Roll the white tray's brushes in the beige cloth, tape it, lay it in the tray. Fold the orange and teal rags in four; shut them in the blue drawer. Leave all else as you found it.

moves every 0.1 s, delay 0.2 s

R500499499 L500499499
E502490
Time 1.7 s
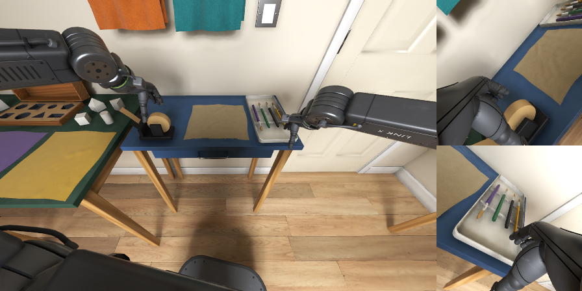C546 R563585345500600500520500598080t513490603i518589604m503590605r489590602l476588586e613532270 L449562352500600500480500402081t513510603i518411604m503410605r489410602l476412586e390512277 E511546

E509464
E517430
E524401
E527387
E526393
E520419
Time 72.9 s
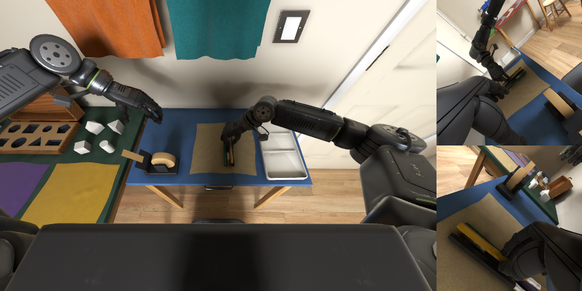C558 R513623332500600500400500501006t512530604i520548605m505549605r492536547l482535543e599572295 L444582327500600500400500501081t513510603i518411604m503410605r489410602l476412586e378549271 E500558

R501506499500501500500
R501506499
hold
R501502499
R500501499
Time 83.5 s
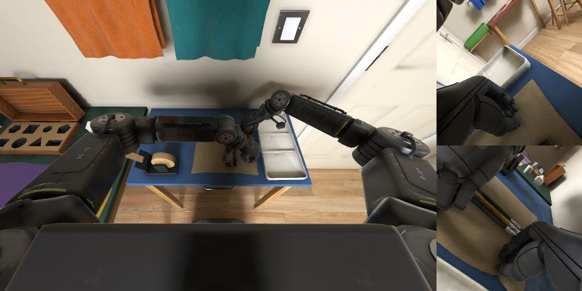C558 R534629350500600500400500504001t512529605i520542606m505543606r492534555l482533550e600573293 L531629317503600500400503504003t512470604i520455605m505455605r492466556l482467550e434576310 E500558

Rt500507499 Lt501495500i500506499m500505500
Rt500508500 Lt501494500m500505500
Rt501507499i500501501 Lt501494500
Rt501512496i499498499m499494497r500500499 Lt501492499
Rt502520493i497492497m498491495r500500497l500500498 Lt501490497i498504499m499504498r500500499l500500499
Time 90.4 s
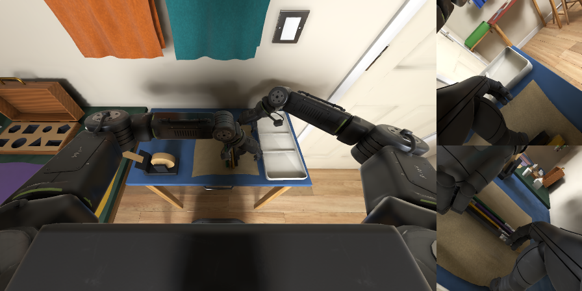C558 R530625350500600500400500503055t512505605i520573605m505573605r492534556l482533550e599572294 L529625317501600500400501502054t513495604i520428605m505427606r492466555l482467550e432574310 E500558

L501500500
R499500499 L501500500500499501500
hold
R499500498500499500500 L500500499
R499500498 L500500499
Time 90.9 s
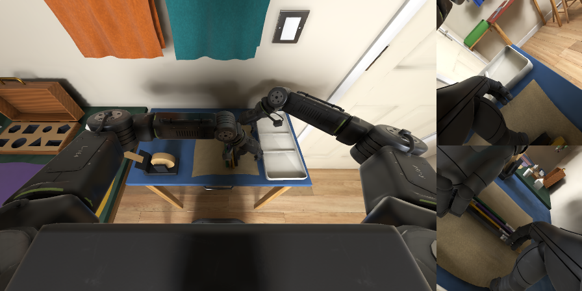C558 R529626349500600500400500502055t512505605i520573605m505573605r492534556l482533550e599573294 L530626317500600500400500502054t513495604i520428605m505427606r492466555l482467550e433574310 E500558

hold
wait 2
R499500499 L499500499
R499501499 L499501499
R499503499 L499503499
R500504499 L500504499
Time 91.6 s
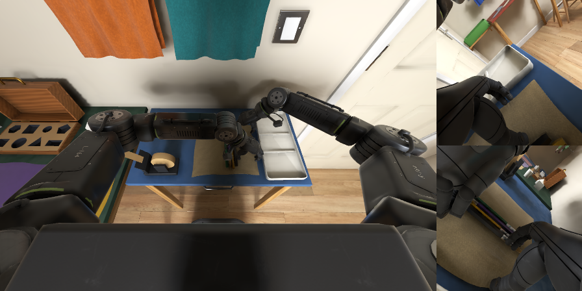C558 R529626349500600500400500501055t512505605i520573605m505573605r492534556l482533550e599573294 L530626317499600500400500501054t513495604i520428605m505427606r492466555l482467550e433574310 E500558

R500505499 L500505499
R499505499 L500505499
R499505499 L499505499
R499504499 L499504499
L499503499
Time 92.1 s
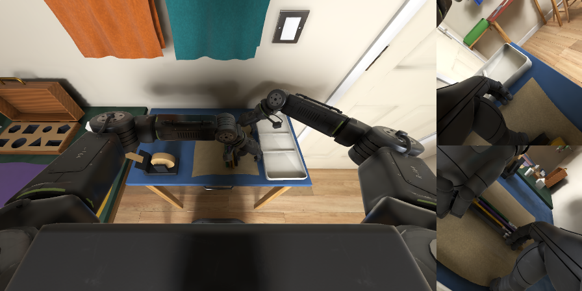C558 R529629349500600500400500501055t512505605i520573605m505573605r492534556l482533550e598574294 L530628317499600500400499501054t513495604i520428605m505427606r492466555l482467550e434575310 E500558

R499501499 L499502499
Lm501500500
hold
L499502499500500501500
hold
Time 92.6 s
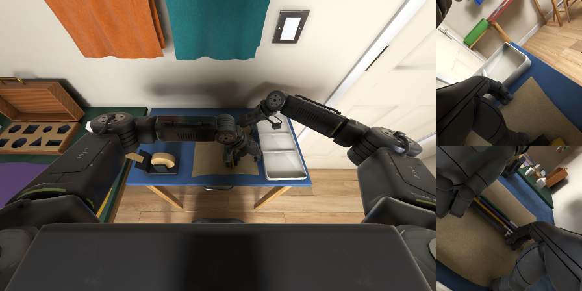C558 R529629349500600500400500501055t512505605i520573605m505573605r492534556l482533550e598574294 L530629317500600500400500501054t513494604i520428605m505427605r492466555l482467550e434576310 E500558

hold
Rt500503500i499497500m500497500 Lt500495501i500503501m500503501
Rt500508500i499491500m500492500 Lt500490500i500509500m500508500
Rt500512500i500487500m500488500 L498501499t500487500i500512500m500512500
Rt500512500i500488500m500488500 Lt500488500i500511500m500512500
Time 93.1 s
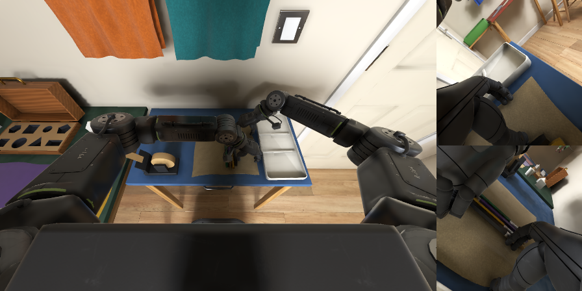C558 R529629349500600500400500501051t512507605i520570605m505571605r492534556l482533550e598574295 L530629317500600500400500501048t513491604i520430606m505429605r492466555l482467550e434576310 E500558

Rt500511500i500495500m500495500 Lt500499500i500501500m500501500
Rt500503500i500496500m500495500 Lt500495499i500503499m500502499r500500499l500500499
Rt500504500 Lt500490498i500506499m500504499r500500497l500500498
Rt501501500i500499500m500499500 Ll501500498
R499501499t501507499i500497500m500497499r500500499l500500499 L499501499t500493499l501500498
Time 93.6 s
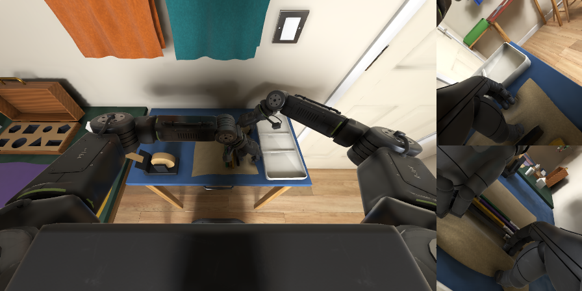C558 R529629349500600500400500501029t512517605i520558605m505559605r492534556l482533550e598574295 L530629318500600500400500501027t513479604i520439605m505439604r492466554l482467549e434576310 E500558

Rt501513497i499495499m500495498r500500497l500500498 Lt500496500i500504500m500503500r500500498l501499498
Ri499494499l501500498 Lt500496500i500504500m500504500r500500498
Rm500496499l501500498 L498501499r500500498l500500498
R499500500t500503500r500500498l501500498 Li500503500m500503500r500500498l500500498
R498500500t500499501m500499501r500500498 L497501499t500499500r500500498
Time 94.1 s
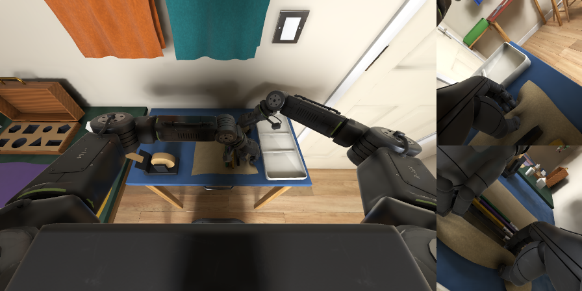C558 R529629349500600500400500501013t513528602i519553605m505554604r492534553l483533548e598574295 L530629317499600500400499501012t513470603i520446605m505445604r492466551l483466546e434576310 E500558

Rt500497501m500500501r500500498l500500498 Lt500501500r500499498l500499499
R497500499r500501498 L497501499t500502501r500499500
Rt499497501i501500501r500501499l500501499 L497501499t500503501m500500501l500500501
R497500499r500501501l500501501 L497501499t500503501r500500502l500501502
L497501499r500500502l500501502
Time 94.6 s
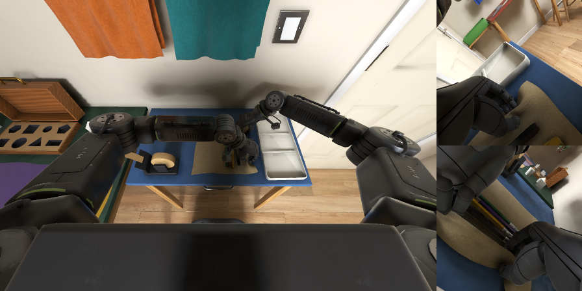C558 R528629349500600500400500501013t513527603i519552604m505553604r492534550l482533546e598574295 L529629317499600500400499501012t513471604i520447604m505446604r492466550l482466545e433576310 E500558

Rr500500502l500500502 Lr500500502l500500502
Lr500500502
Rr500499502 Lr500500502l501500502
Rl500499501 Lt500501500m500499500
hold
Rt499499500 Lr500500501
Rl500500501 Li500499501
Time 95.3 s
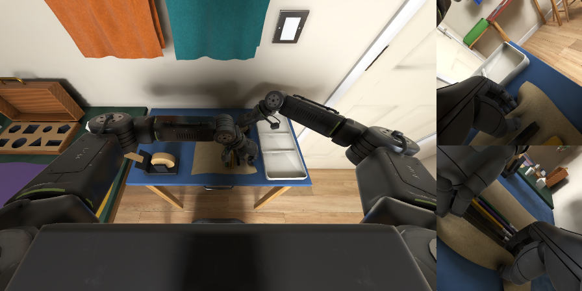C558 R528629349500600500400500501014t513525604i520551605m505553604r492534554l482533549e597574295 L529629317499600500400499501014t513473604i520447605m505446604r492466554l483467548e433576310 E500558

Rt500501500m500499500 Lt500499500i500500501m500501500
Rt500507498i499497499m500496499l501500500 L498501499t501493498i500504499m500504499
Rt501515496i499494498m500493498r500501498l501500498 Lt501485495i499507498m500507498r500500498l500500498
R498500499t502519493i498491497m500491497r500500498 Lt502481493i499510497m500509497
Ri499492497m499493497r500500498l500500498 Lr500500498
Rt501512495i499492497m499494497r499500498l500500498 L498500499i499507498m499506498r500500498l500500498
Rr499500498 L498500499t501488495r500500498
R498499499t501512495m500494498r500500498l500501498 L498500499i499508498m499506498r500500498l500500498
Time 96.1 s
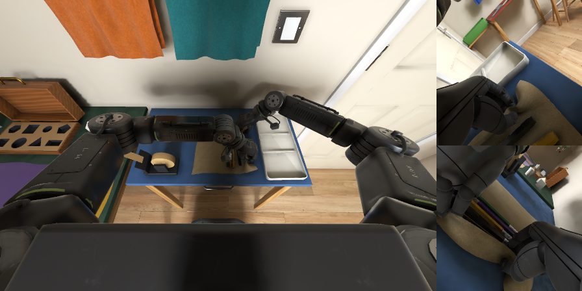C558 R528629349500600500400500501000t514535601i519548604m505547603r492534552l482533547e597575295 L528629317499600500400499501000t514463601i520452604m505452603r492466552l482467547e433576310 E500558

Rt501512495i499491497r500501498 L497500499t501487494i499508497r500500498l500499498
R497499500t501513495r500501498l500501498 Li499509497m500506497r500500498
Ri498490497m500494498 Lt501486494i498509497m500506497
Rt500514494r500501498 L498500499r499499498l500499499
R499500499m500494498l500501499
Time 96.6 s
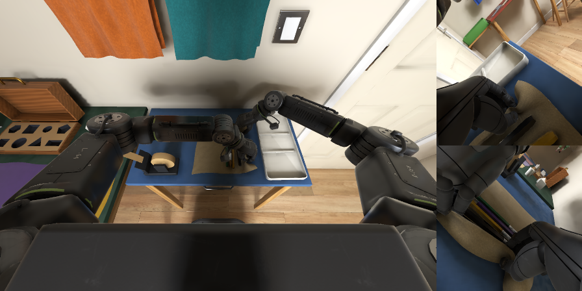C558 R527629349500600500400500501000t515536602i520547604m505545603r492535548l482534544e597575295 L528629317499600500400499501000t514463602i520453604m504453603r492466549l482466544e432576309 E500558

R499500499t501515493i498489496m500494497 Lm500507497
Rr500501499 Li499510496r500499499
hold
Rm499494497 Lt502485493
Rt500516493 Lr500499500
hold
R499499499 L499499499
R499498499i497489496 L499498499
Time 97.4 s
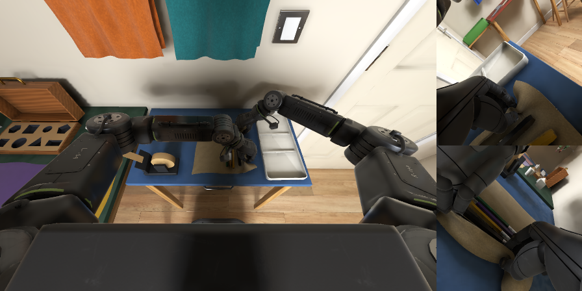C558 R527629349500600500400500501000t515536602i521547605m504543603r492536547l482535543e597575295 L527629317499600500400499501000t514463602i520453605m505454604r492464547l482465543e432576309 E500558

R498496499m501494498 L498496499
R498494499 L498494499
R497492499m500494497 L497493499
R497492499t501517493i497488496m499494497 L497492499
R497492499i497488495 L497492499
R498492499 L498493499
